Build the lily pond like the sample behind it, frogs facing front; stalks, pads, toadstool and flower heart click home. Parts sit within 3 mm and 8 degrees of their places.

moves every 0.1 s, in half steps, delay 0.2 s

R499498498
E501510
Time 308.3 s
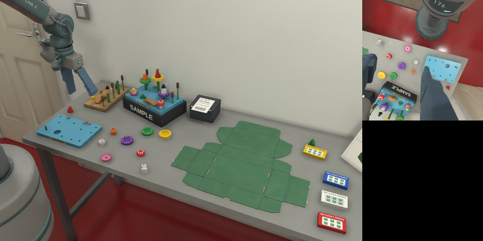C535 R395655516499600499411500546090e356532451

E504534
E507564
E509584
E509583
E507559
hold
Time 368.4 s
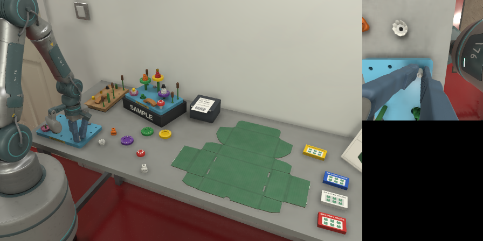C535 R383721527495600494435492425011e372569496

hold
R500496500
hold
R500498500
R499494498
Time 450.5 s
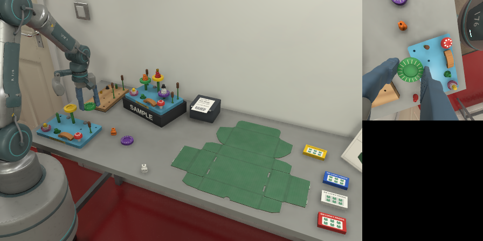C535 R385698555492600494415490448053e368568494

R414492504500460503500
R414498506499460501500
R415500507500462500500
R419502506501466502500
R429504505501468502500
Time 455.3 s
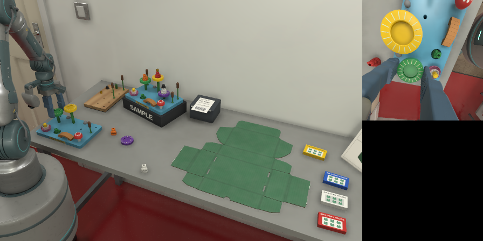C535 R350710557497600491456491411053e353571503

hold
hold
hold
R502502499
hold
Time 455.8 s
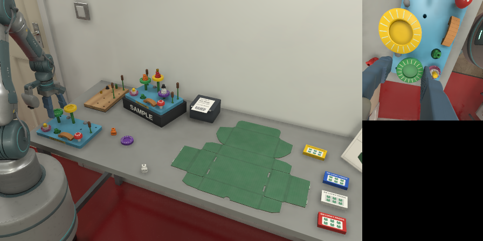C535 R349710557497600491456491411066e353571503

hold
R501498497
R501492497
R500478496
R504464498
R513454509502500499500
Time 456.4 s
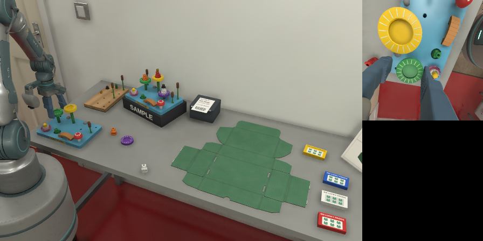C535 R349710557496599490456490411066e353571504

R528450524502500499460
R544452539502500499460
R556456550502500499460
R569468562504500498500
R578480571
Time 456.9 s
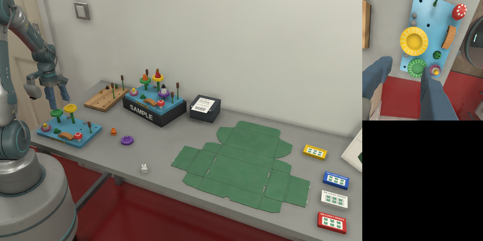C535 R354700562497600492456491411066e355569499

R582488575504500498500
R583488577505500497467
R582486575
R580486576505500497500
R581488578504500496500
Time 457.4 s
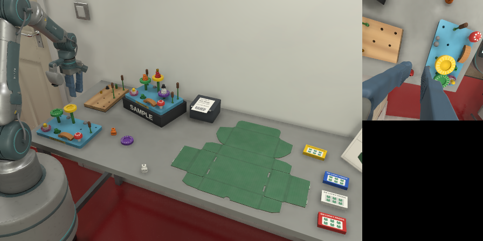C535 R373695580497600494456493411026e363574508

R580488576504500496500
R581486574505500497500
R578486573505500497500
R570488566505500497500
R558490554
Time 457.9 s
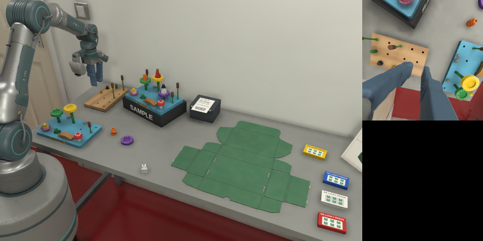C535 R394692600499600497456496410024e372584520

R542492540504500498500
R528494526
R514496511
hold
R499496498
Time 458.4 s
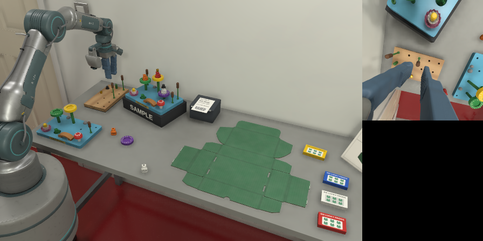C535 R408691614500600499456499410024e379594528

hold
R499502498
R497518499
R496538500
R496556502
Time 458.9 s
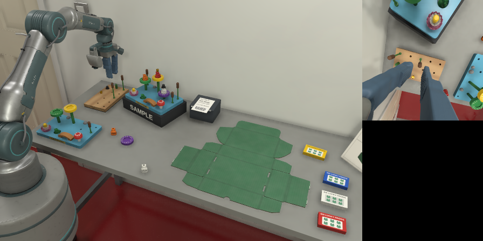C535 R408691614500600499456499410024e379595529

R497562499
R499554498
R501534497
R502516499
R503504501
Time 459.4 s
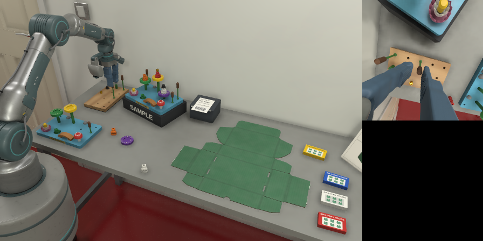C535 R407704615500600499456499410024e380600532

hold
hold
hold
R499496498500500500476
hold
hold
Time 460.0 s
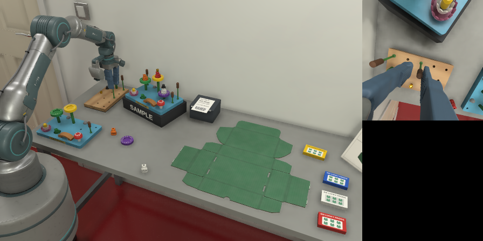C535 R408706615500600499456499410024e380601533

hold
hold
hold
R501490497
R501476497
R501460497
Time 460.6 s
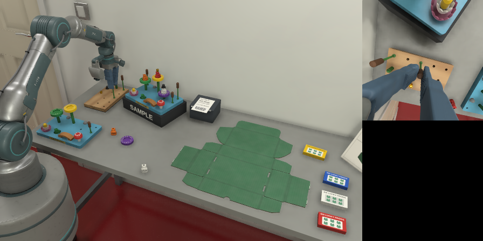C535 R408706615500600499456499410010e380601533

R499448498
R498456496
R498474496
R501492497
hold
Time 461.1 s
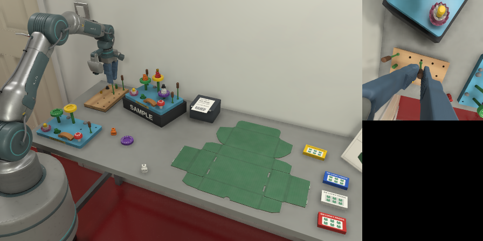C535 R408697615500600499456499410010e379597531

hold
R497496481
R492496462
R488496439
R485496420
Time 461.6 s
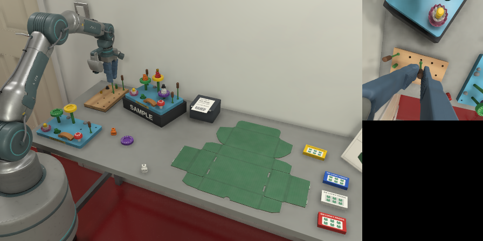C535 R408697614500600499456499410010e379597530

R483494403
R480494392
R479494385
R478496384496500502500
R479496385
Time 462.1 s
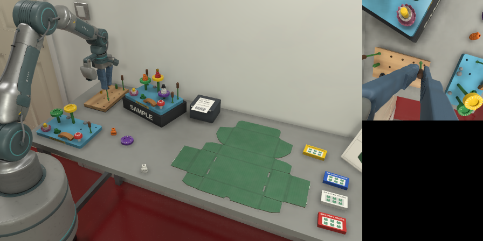C535 R404696594500600500456500410010e376582516

R478496388
R479494390
R480496396497500499500
R486504418
R490512443
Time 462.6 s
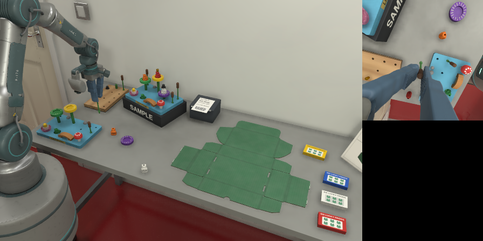C535 R398695562500600499456499410010e370568494

R495522471
R496524487498500501500
R498516496
R499504498
hold
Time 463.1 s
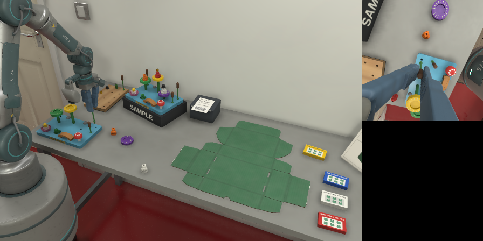C535 R396700552500600498456498410010e370567492

hold
hold
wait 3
R503508496
R504516496
R504518496
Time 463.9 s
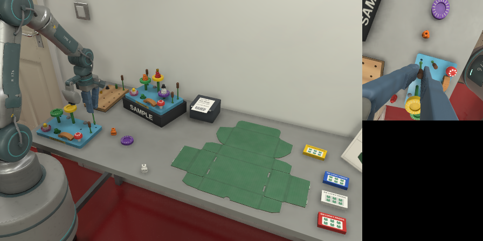C535 R396701552500600498456498410010e370567493

R501514497
R498512496
R499512498
hold
R499502498
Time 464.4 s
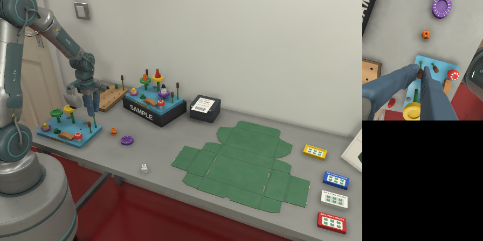C535 R396705552500600498456498410010e371568495

hold
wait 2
R501502497
R501504497500500500511
R499504498
hold
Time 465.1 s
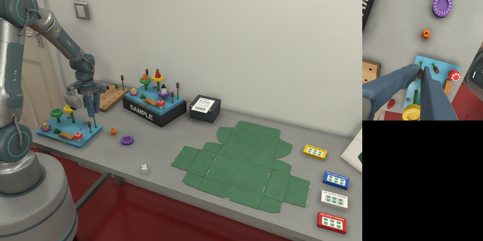C535 R397706552500600498456498410010e372569496

R499498498
hold
hold
R498494496
R498478496
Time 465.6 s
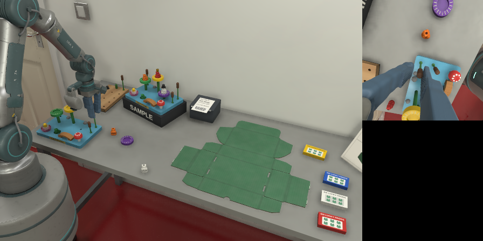C535 R397707552500600498456498410021e372569496

R498462496
R494452501
R487454509500500500513
R469468528
R449482545498502501500
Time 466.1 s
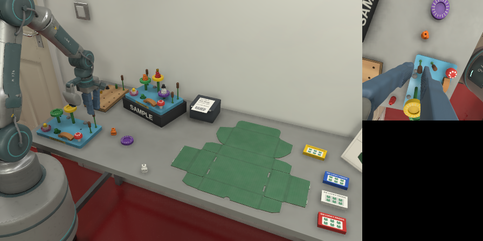C535 R396701551500600498456498410021e370567492

R428496562
R417498575499504503500
R412500578499504503500
R411502577499504503500
R416516573499504503500
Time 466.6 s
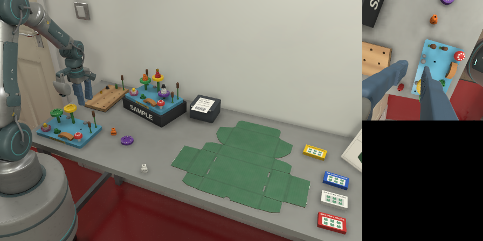C535 R383697564499600496454496411034e365568497

R423530568
R434540559501502502500
R443538550501502502500
R458530537502502504500
R472520524502502503500
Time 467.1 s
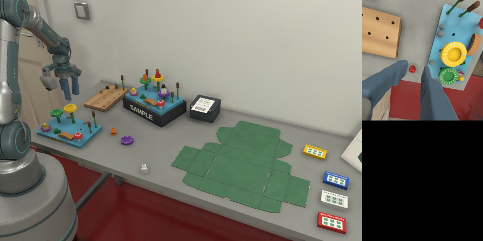C535 R362702583499600495452495413034e358577512

R488508511
hold
hold
hold
hold
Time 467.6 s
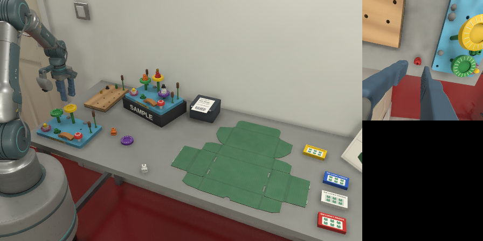C535 R356707589497600495451494413034e356581518

hold
R502498496
hold
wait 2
R501512497
R501530497
